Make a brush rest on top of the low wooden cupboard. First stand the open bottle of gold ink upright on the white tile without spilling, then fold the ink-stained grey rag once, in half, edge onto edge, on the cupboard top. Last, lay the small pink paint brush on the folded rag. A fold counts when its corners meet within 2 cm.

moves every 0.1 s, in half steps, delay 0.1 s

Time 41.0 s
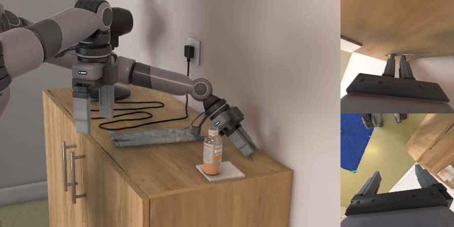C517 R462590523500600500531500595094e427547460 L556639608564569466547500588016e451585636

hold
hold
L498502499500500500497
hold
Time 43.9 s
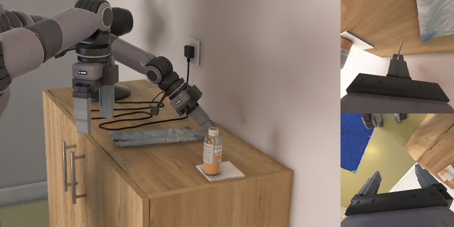C517 R462590523500600500531500595094e427547460 L526628623567572481526500596004e430566661

L409504560501468503500
L412504559498470504500
L418506555498472504500
L435510541499478502500
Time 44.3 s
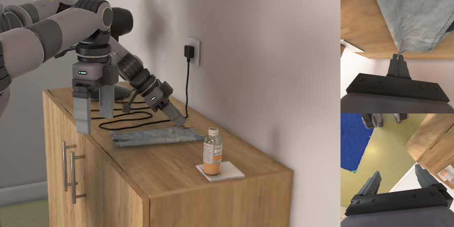C517 R462590523500600500531500595094e427547460 L506629635568573497505500600004e418551667

L457516527500486500500
L477522516502492501500
L490524508
L497526503
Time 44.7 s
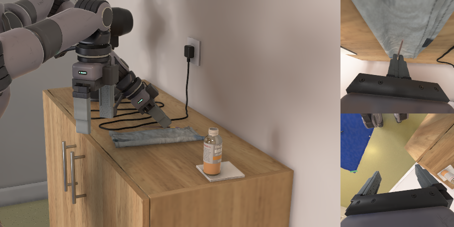C517 R462590523500600500531500595094e427547460 L498633640567574503495500600004e413546667

L500528500
L502526501
L502522501500498500500
L500514500
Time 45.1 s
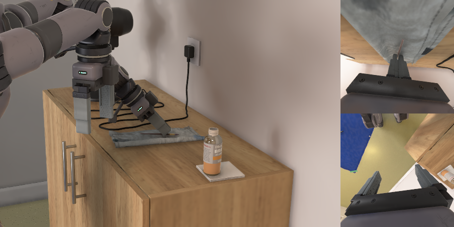C517 R462590523500600500531500595094e427547460 L498638641567574504495500600004e415549667

L500504500
hold
hold
L500500500500500500520
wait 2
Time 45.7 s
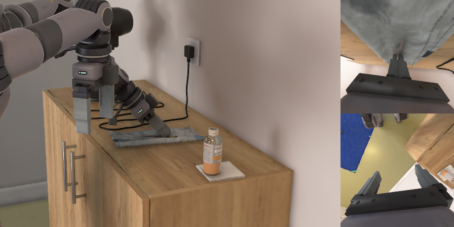C517 R462590523500600500531500595094e427547460 L498639641567574504494500600004e416550667

hold
hold
hold
L500498500
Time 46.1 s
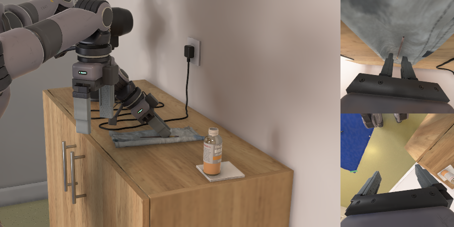C517 R462590523500600500531500595094e427547460 L498639641567574504494500600024e416550667

L500484500
L497468501499500502540
L493458501498500508540
L487452500500500515540
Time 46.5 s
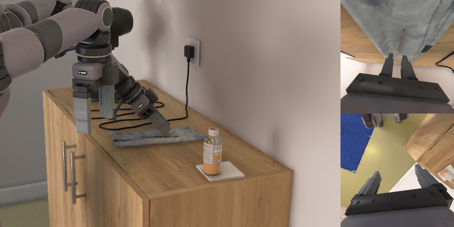C517 R462590523500600500531500595094e427547460 L497635641566575504494500600024e414548667

L478444499498500523540
L472436498497500530526
L468432494498500534500
L468432494497502536500
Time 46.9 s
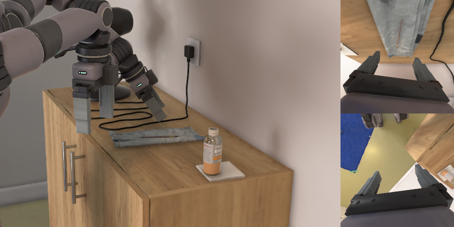C517 R462590523500600500531500595094e427547460 L493622641552585504494499600090e411536666

L472446494496502529500
L480462495497500521500
L488480497499500513500
hold
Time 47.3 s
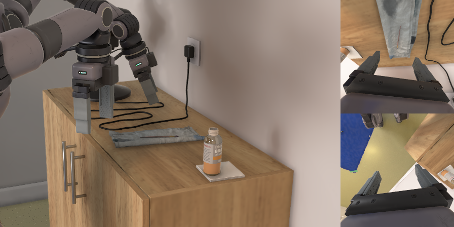C517 R462590523500600500531500595094e427547460 L488611640535594502495500600090e408528663

hold
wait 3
L501502503
hold
hold
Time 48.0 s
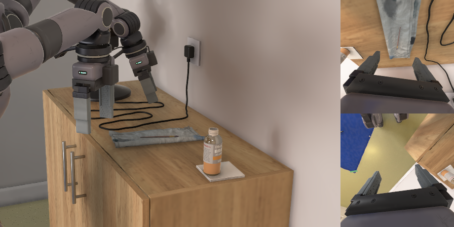C517 R462590523500600500531500595094e427547460 L488611640534594502495500600090e408528663

hold
hold
hold
hold
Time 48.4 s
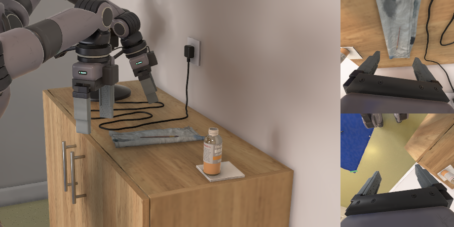C517 R462590523500600500531500595094e427547460 L488611640534594502495500600090e408528663

hold
hold
hold
hold
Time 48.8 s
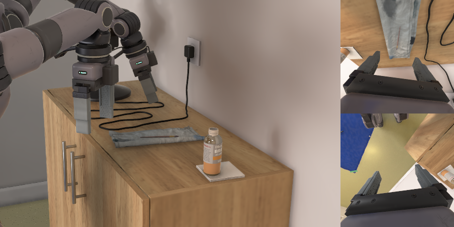C517 R462590523500600500531500595094e427547460 L488611640534594502495500600090e408528663

done
